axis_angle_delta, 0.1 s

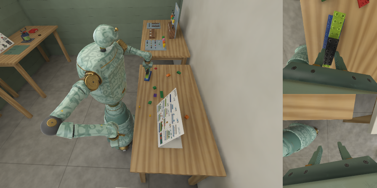R 283 -432 178, 0 -1 -100, 48 -88 1, 50. L 220 499 89, 1 0 -100, 99 11 1, 31. Base. Camera 582 -706 1087, -24 62 -74, 95 32 -3

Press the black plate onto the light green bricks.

left position: 0.2 -0.1 -0.3; gripper: 2.1
base: 0.0 0.0 0.0
